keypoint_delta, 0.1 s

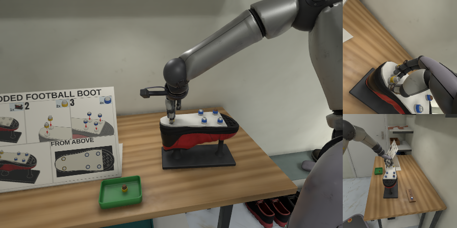R -1 323 591, 0 100 0, -3 0 100, 20, tips 13 23 104, 20 56 105, 5 57 105, -8 35 52. Base. Camera 510, 0 47 89, 100 0 0

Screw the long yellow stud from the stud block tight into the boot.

R501500499523501502478501498t500500500i500500500m500500500r500499503 B500500500
